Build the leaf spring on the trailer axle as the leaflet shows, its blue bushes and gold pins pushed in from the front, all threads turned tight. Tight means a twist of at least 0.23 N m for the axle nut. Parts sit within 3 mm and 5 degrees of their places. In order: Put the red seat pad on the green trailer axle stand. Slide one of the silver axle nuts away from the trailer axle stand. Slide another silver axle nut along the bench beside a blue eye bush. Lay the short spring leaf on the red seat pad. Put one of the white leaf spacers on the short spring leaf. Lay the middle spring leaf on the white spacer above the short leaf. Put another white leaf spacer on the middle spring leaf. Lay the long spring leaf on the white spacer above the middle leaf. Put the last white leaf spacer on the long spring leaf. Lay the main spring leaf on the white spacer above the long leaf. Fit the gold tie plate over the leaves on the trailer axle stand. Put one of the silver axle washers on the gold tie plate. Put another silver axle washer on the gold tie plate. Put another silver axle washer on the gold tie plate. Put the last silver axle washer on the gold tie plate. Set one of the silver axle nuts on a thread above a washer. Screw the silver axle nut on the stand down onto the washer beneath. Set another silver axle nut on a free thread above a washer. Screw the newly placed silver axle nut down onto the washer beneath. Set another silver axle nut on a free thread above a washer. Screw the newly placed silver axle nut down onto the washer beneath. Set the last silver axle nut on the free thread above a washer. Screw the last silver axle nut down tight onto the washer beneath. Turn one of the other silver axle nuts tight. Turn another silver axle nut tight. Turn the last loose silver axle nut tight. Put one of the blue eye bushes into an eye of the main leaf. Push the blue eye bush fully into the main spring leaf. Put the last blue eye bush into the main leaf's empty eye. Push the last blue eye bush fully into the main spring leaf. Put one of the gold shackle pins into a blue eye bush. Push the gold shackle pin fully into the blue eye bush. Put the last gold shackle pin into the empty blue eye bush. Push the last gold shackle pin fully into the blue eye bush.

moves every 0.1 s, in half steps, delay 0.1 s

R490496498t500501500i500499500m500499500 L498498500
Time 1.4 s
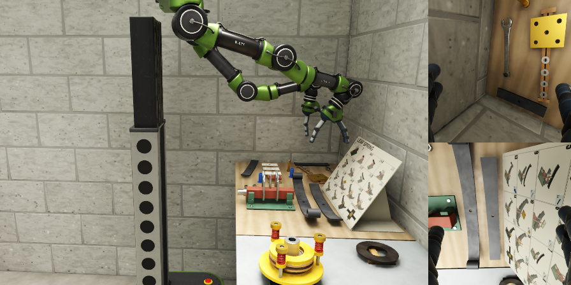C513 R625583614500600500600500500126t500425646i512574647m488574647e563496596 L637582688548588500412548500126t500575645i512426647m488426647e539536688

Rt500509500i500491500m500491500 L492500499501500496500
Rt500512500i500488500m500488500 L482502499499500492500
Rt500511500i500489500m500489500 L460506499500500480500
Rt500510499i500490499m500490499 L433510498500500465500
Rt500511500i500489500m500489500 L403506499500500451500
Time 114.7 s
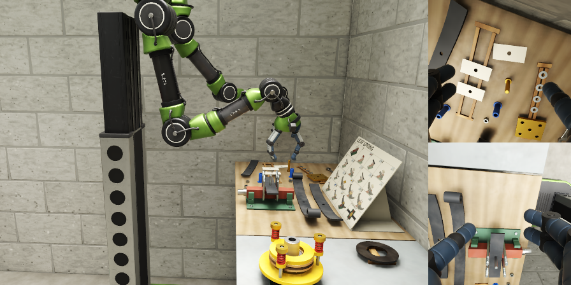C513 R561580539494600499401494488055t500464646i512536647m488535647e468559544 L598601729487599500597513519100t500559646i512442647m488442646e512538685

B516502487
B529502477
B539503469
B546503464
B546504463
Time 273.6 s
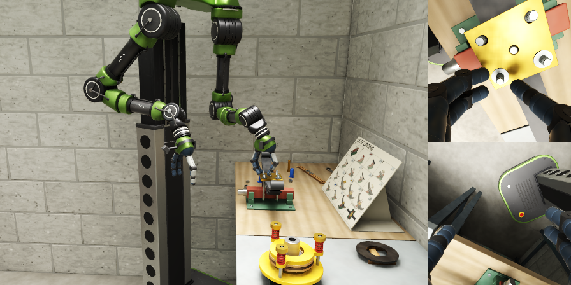C513 R473606555500600501443499582103t500439645i512559647m488559647e386529601 L552611589500600500584499446026t500522645i512479647m488479647e508560680

L501498502
L508482514500492500500
L520468530500482500500
L544468563500462500500
L565482593500444500500
L584502622500428500500
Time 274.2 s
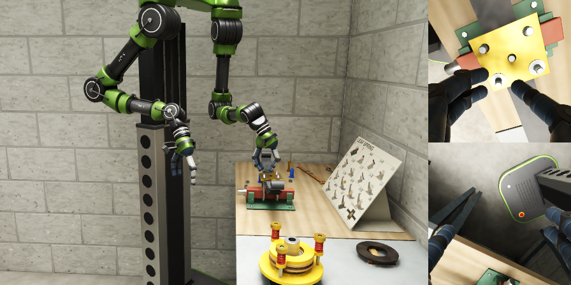C513 R473606555500600501443499582103t500439645i512559647m488559647e386529601 L555607594500600500588500453026t500522645i512479647m488479647e507559682

L593518636500420500500
L596526643502416499500
L597530645502414499500
L597530645502414499500
L599530644502414499500
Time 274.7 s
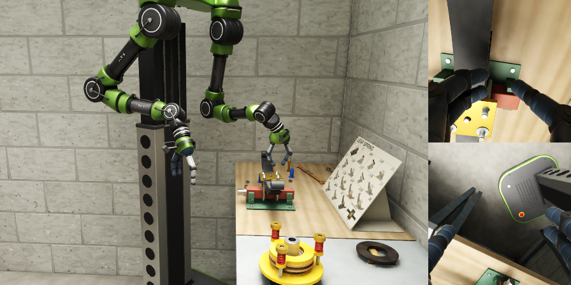C513 R473605555500600501443499582103t500439645i512559647m488559647e386529601 L574610621500600499600500507026t500522645i512479647m488479647e497558682

L601530643502414499500
L602530645502414499500
L602528645504414498500
L600528646504414498500
L600528646504414498500
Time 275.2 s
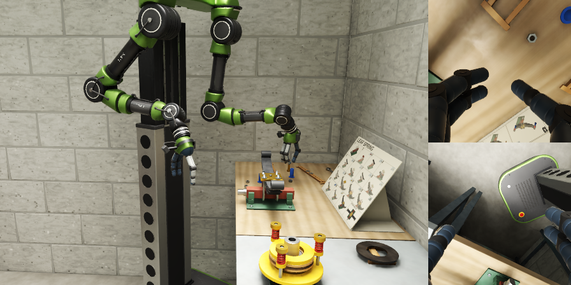C513 R473606555500600501443499582103t500439645i512559647m488559647e385529601 L594616651500600499577501564026t500522645i512479647m488479647e500560670

L600530646502414499500
L600530646502414499500
L600528646502414499500
L598526642502416499500
L592524634503420501500
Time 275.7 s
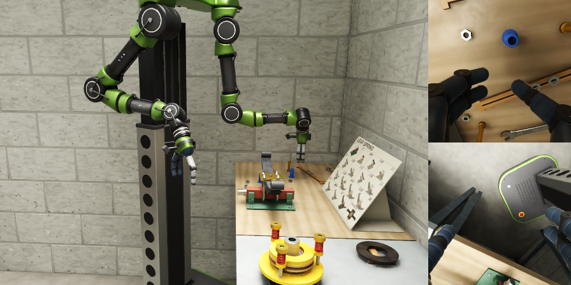C513 R473606555500600501443499582103t500439645i512559647m488559647e385529601 L615623681500600499525501597026t500522645i512479647m488479647e524560665

L574518609503436501500
L553512577503454501500
L528506542502474499500
hold
hold
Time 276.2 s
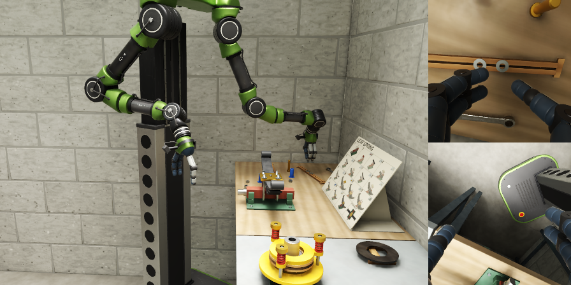C513 R473605556499600501443499582103t500439645i512559647m488559647e385529601 L629627702500600499482500598026t500522645i512479647m488479647e549554671

hold
hold
hold
hold
L500512500i500501500m500501500
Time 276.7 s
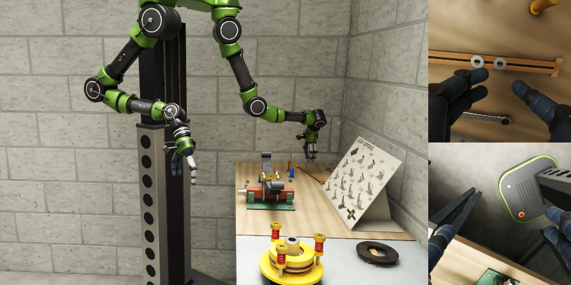C513 R473606555500600501443499582103t500439645i512559647m488559647e385529601 L630627702500600500480500598026t500522645i512479647m488479647e550554671

L498528501t500497499i500503499m500504499
L497552499t500501500i500501500m500501500
L497568499t500499501
L497570499t500500501
L497560499
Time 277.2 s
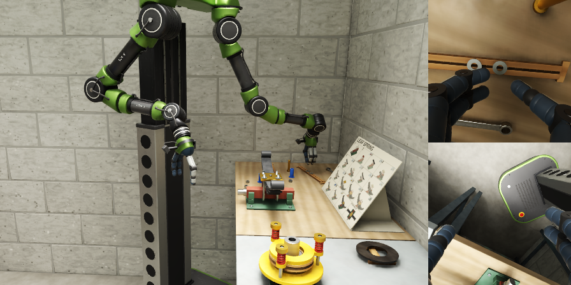C513 R473606555500600501443499582103t500439645i512559647m488559647e386529601 L630634702500600500480500598024t500522645i512481647m488481647e552553672

L498542501
L497528499
L498514501
hold
L497504499
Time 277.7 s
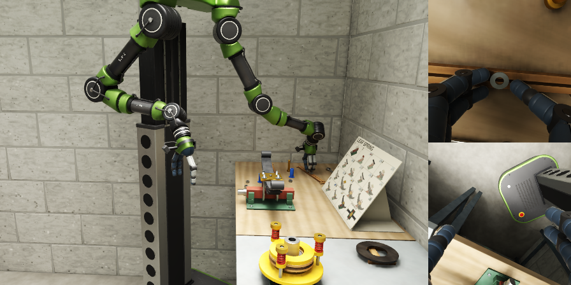C513 R473605555499600501443499582103t500439645i512559647m488559647e386529601 L630643703500600500481500598023t500521645i512480647m488481647e556551672

Lt500496500i500504500m500504500
Lt500495500i500505500m500505500
Li500505500m500505500
Lt500495500i500505500m500505500
Lt500495500i500505500m500505500
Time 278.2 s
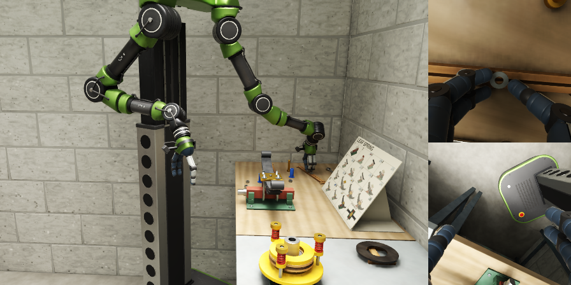C513 R473606555500600501443499582103t500439645i512559647m488559647e385529601 L630643703500600500481500598016t500518646i512484647m488484647e556550672

Lt500495500i500505500m500505500
Lt500495500i500505500m500506500
Lt500495500i500505500m500506500
Lt500495500i500505500m500506500
Lt500497500i500501500
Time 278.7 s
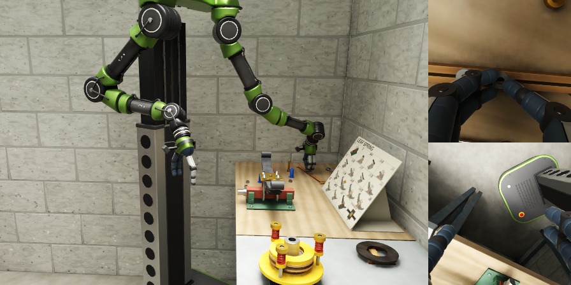C513 R473606555500600501443499582103t500439645i512559647m488559647e386529601 L630643703500600500481500598004t500512646i512490647m488492647e556550672

Lt500496498i500503498m500503498
Lt500493497i500505497m500505497
Lt500491495i500508496m500506496
Lt500491496i500508497
hold
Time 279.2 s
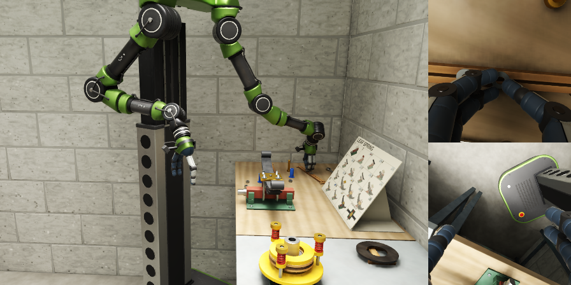C513 R473606555500600501443499582103t500439645i512559647m488559647e386529601 L630643703500600500481500598003t500511645i512490647m488493647e556551672

hold
L497492499
L496476495500502500500
L489448485500508500500
L479426468500518500500t500494498i500506498m500503499
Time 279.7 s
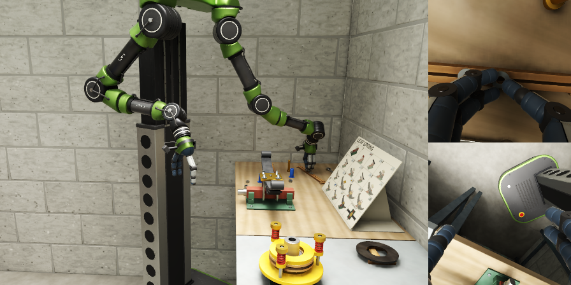C513 R473606555499600501443499582103t500439645i512559647m488559647e385529601 L630641702500600500481500598003t500511645i512490647m488494646e555551672

L457424434500536500500
L437432401500554500500t500493497i500507497m500504498
L419444376500570500500t500492497i500508497
L413450364500578500500t500491496m500505498
L409454359500582500500
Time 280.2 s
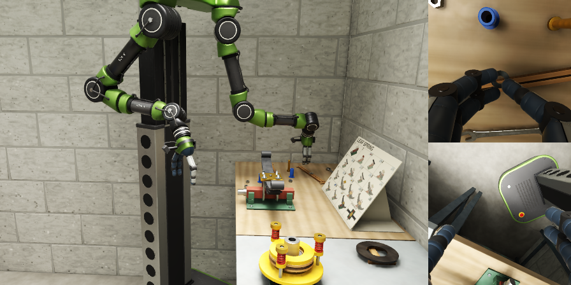C513 R473605555499600501443499582103t500439645i512559647m488559647e385529601 L620628685500600500514500599002t500511645i512489647m488494646e535559666

L410456356500582500500
L410458356498582501500i500509496
L410458356498582501500
L410458356498582501500
L410456356498582501500
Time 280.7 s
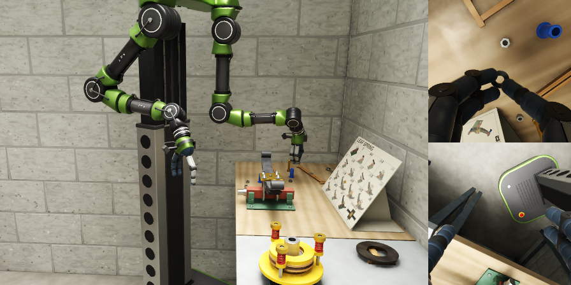C513 R473606555499600501443499582103t500439645i512559647m488559647e385529601 L601618656501600501566499575002t500511645i512489648m488494646e509561666

L410456356498582501500
L410458356498582501500
L410458356498582501500
L412458356499582503500
L413458359499580503500
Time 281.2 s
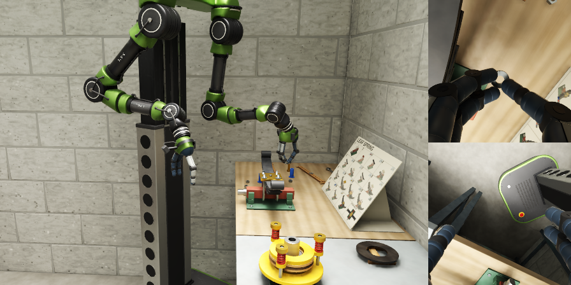C513 R473606555500600501443499582103t500439645i512559647m488559647e385529601 L583609626501600501597499526002t500511645i512489647m488494646e500559676

L419460368499576503500
L433468392498562501500
L452478423496544502500
L471488456496526502500
hold
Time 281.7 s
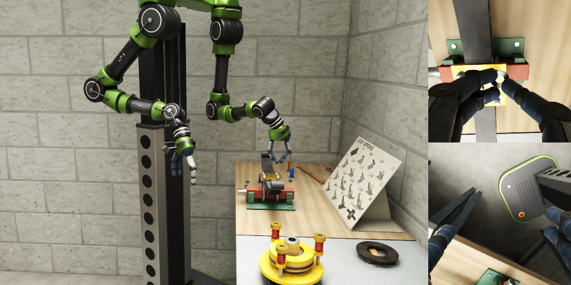C513 R473606555500600501443499582103t500439645i512559647m488559647e385529601 L569603603501600500598499481002t500511645i512489647m488494646e505560678

hold
hold
hold
L502512499
L502524499
L501542497
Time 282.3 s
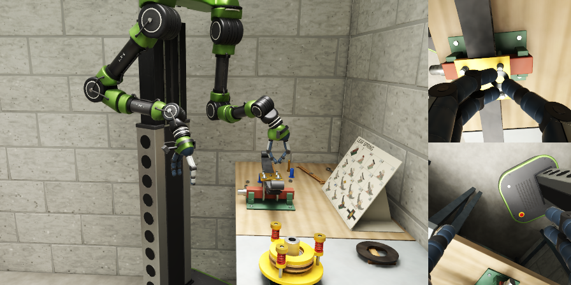C513 R473606555500600501443499582103t500439645i512559647m488559647e385529601 L568602601500600499597500477002t500511645i512489647m488494646e506560678

L499550498
L500544500
L500530500
hold
hold
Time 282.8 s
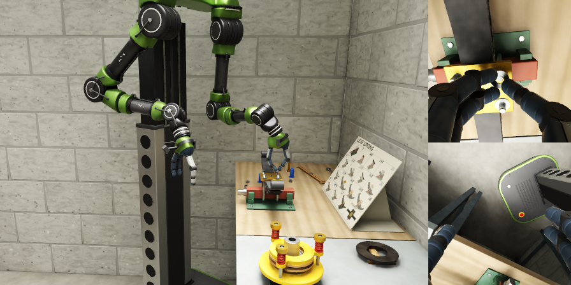C513 R473606555500600501443499582103t500439645i512559647m488559647e385529601 L568611601500600500597500477002t500511645i512489648m488494646e506560678

Lt500494498i500507497m500503499
hold
hold
Lt500496498i500506497m500501499
Lt500502499i500499498m500495500
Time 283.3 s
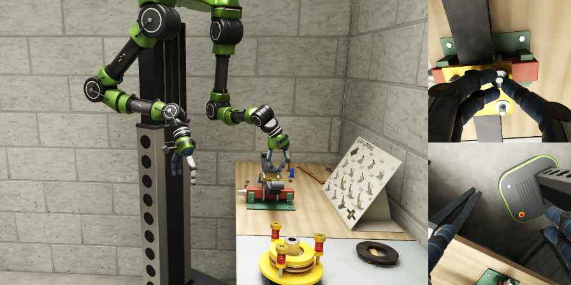C513 R473606555500600501443499582103t500439645i512559647m488559647e385529601 L568612601500600500597500477002t500511645i512489648m488494646e506560678

Lt500509500i500493499m500487501
Lt500511501i500490500m500485501
hold
hold
Lm500498500
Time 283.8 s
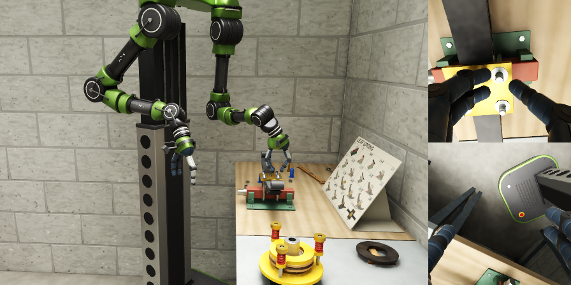C513 R473606555500600501443499582103t500439645i512559647m488559647e386529601 L568611601500600499597500477022t500520645i512481647m488481647e506560678

hold
L503494505500498500500
L508482512500494500500
L521474532500480500500
L541472560500462500500
L563484590500442500500
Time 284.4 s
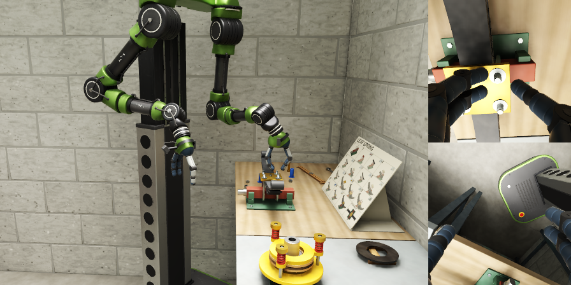C513 R473606555500600501443499582103t500439645i512559647m488559647e386529601 L569609603500600499598500481026t500522646i512479647m488479647e505560679

L581504615501428502500
L590522628503420501500
L592532634502418499500
L593534636502416499500
L595534635502416499500
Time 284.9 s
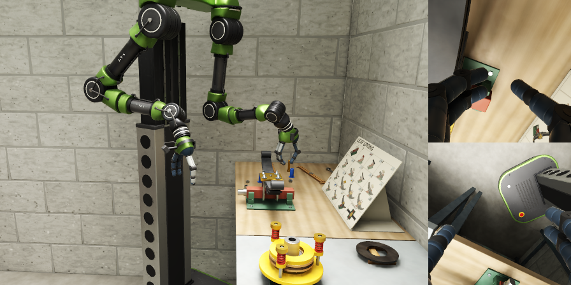C513 R473606555500600501443499582103t500439645i512559647m488559647e385529601 L585610625499600499596501529026t500522646i512479647m488479647e502560675

L596534637502416499500
L596534637502416499500
L596534637502416499500
L595534635503416501500
L595532635503416501500
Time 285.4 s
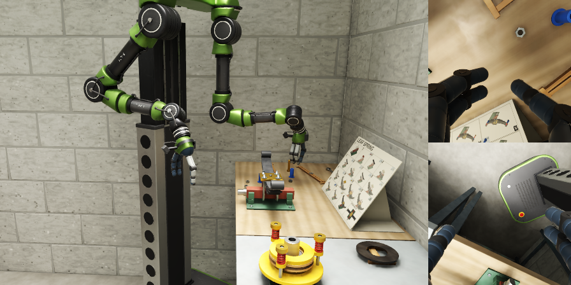C513 R473606555500600501443499582103t500439645i512559647m488559647e385529601 L604617653500600498562502579026t500522646i512479647m488479647e511561666

L595532635503416501500
L594532633502416499500
L590530630504418498500
L579526614504430498500
L557518586503448501500
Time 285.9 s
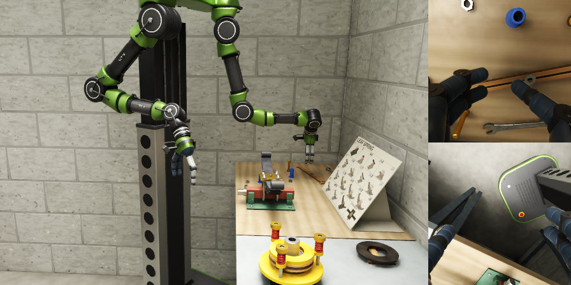C513 R473606555500600501443499582103t500439645i512559647m488559647e385529601 L624624681500600498506502600026t500522646i512479647m488479647e537558665

L535510552502468499500
L516504526502484499500
hold
L498498501500498500500
hold
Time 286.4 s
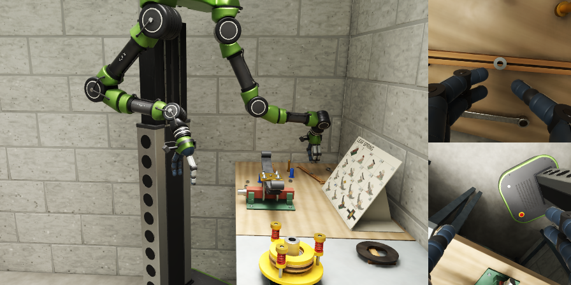C513 R473605556499600501443499582103t500439645i512559647m488559647e386529601 L632627693500600500481500598026t500522646i512479647m488479647e551553668

L497498499
L500500500t500499500i500501500m500501500
L500512500
L497528499
L495552498502500499500
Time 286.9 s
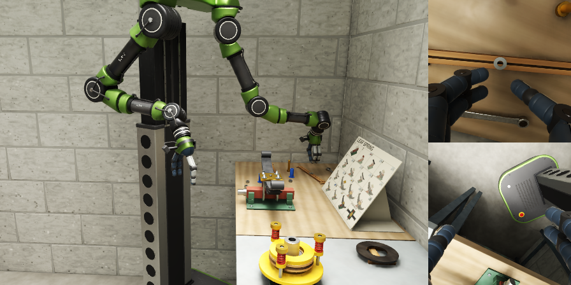C513 R473606555499600501443499582103t500439645i512559647m488559647e386529601 L632628693500600499481501598024t500521646i512479647m488480647e552553668

L495566498
L496568500
L498558501
L498542501
L497528499
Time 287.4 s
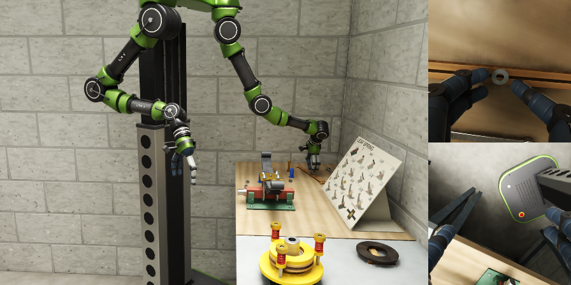C513 R473606555499600501443499582103t500439645i512559647m488559647e385529601 L631641693500600500481500598024t500521646i512480647m488480647e555551669

L497514499
L497506499
hold
Lt500496500i500505500m500504500
Lt500495500m500505500
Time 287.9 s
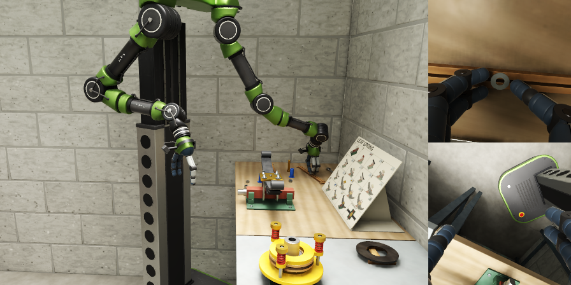C513 R473606555500600501443499582103t500439645i512559647m488559647e386529601 L632643693500600500481500598024t500521646i512480647m488480647e558550669

Lt500495500i500506500m500505500
Lt500495500i500506500m500505500
Lt500495500i500506500m500505500
Lt500495500i500506500m500505500
Lt500494500i500506500m500505500
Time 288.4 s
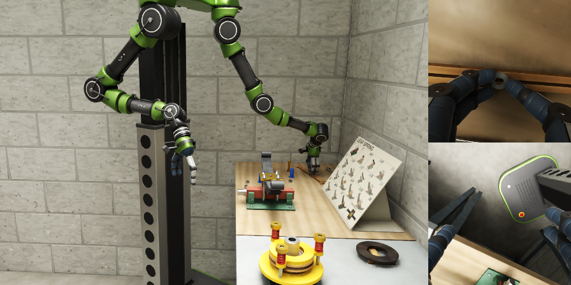C513 R473606555500600501443499582103t500439645i512559647m488559647e385529601 L632643693500600501481499598010t500515646i512488647m488487647e558550669

Lt500494500i500506500m500505500
Lt500494500i500506500m500505500
Lt500498499i500502499m500501499
Lt500495497i500504497m500503498
Lt500492496i500506496m500505497
Lt500490496i500508497m500507497
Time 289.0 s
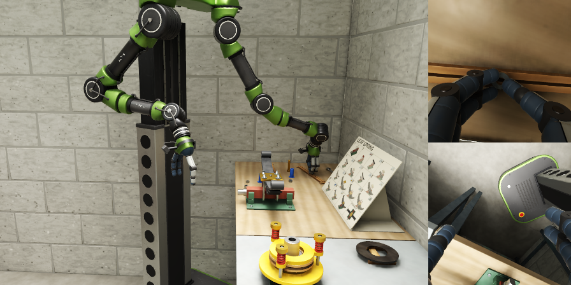C513 R473606555500600501443499582103t500439645i512559647m488559647e386529601 L632643693500600500481500598004t500512646i512491647m488491647e558550669

hold
hold
L497490499i500508497
L497474497500502500500
L489446490500508500500
L475422474500520500500
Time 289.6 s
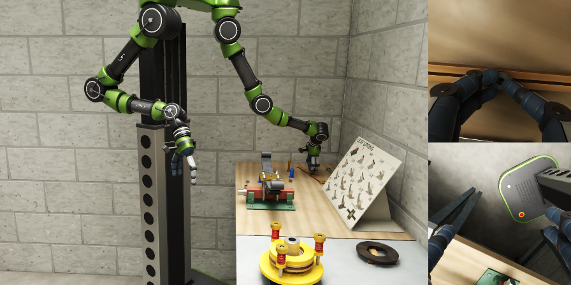C513 R473606555499600501443499582103t500439645i512559647m488559647e385529601 L632641692500600500481500598004t500512646i512491647m488491647e556551669

L451414446500540500500
L424418416500562500500
L402426393500578500500
L393430382500588500500
L390434376500592500500
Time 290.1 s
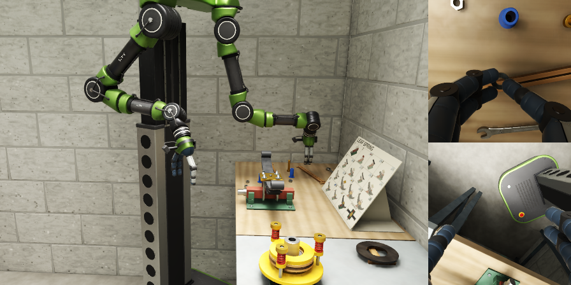C513 R473605555499600501443499582103t500439645i512559647m488559647e385529601 L619625678500600500517500598004t500512646i512491647m488491647e534559665

L390438375500594500500
L388444375498594501500
L388448375498596501500
L387452374498598501500
L385456370498598501500
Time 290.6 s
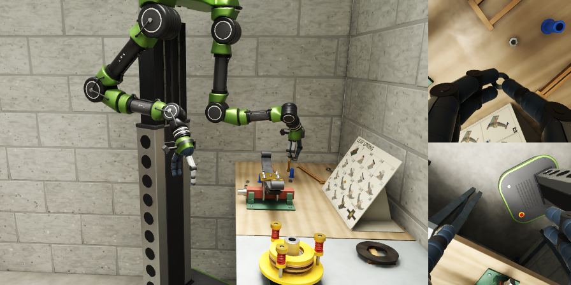C513 R473606555499600501443499582103t500439645i512559647m488559647e385529601 L597613652501600501575499566004t500512646i512491647m488491647e504560668

L385462370499598503500
L385468368499598503500
L386472367498600501500
L386476367498600501500
L388480371496598502500
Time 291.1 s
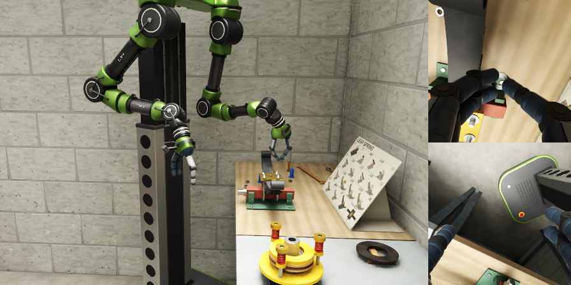C513 R473606555500600501443499582103t500439645i512559647m488559647e385529601 L573605625501600501600499502004t500512646i512491647m488491647e494557683

L393482377497592503500
L413488401497574503500
L436492428499554503500
L464496459498530501500
L482498480
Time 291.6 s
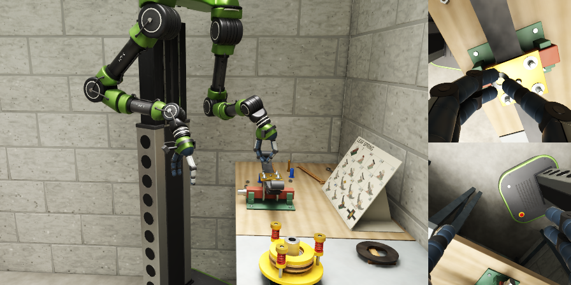C513 R473606555500600501443499582103t500439645i512559647m488559647e385529601 L555602604501600501586500449004t500512646i512491647m488491647e502557690

hold
L499500498499502503500
hold
hold
hold
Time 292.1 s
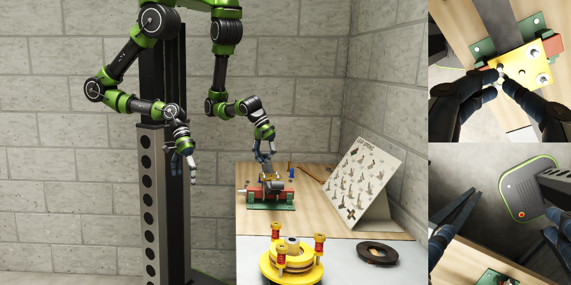C513 R473606555500600501443499582103t500439645i512559647m488559647e385529601 L553602602500600500584500446004t500512646i512491647m488491647e502557689

L501510502
L499524503
L499542503
L499552503
L498544501
